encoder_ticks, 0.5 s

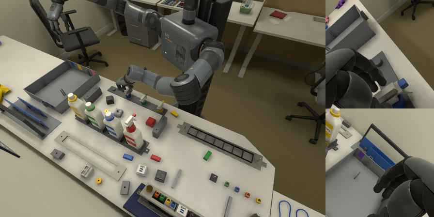R joints 35 89 -4 80 104 -86 -24, 549 -523 321, -1 0 -100, 88 48 -1, 37, tips 16 20 124, 26 73 125, 6 74 125, -13 40 67. L joints 91 44 -103 125 46 -35 57, 415 -111 65, 0 -1 -100, -39 92 -1, 29, tips 17 -25 123, 26 -70 125, 6 -70 125, -13 -40 66. Torso joints 576. Base. Camera 668 582 794, -37 -48 -79, -79 62 0
2446,3060,2001,2961,3226,1067,1772,37,16,20,124,26,73,125,6,74,125,-13,40,67,3085,2553,879,3472,2572,1653,2694,29,17,-25,123,26,-70,125,6,-70,125,-13,-40,66,576,0,0,2048

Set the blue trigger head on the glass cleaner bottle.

2446,3060,2002,2961,3227,1067,1772,38,16,19,124,26,73,125,6,74,125,-13,40,67,3079,2551,878,3469,2564,1653,2695,13,17,-31,123,24,-58,125,6,-61,125,-13,-40,66,576,0,0,2048
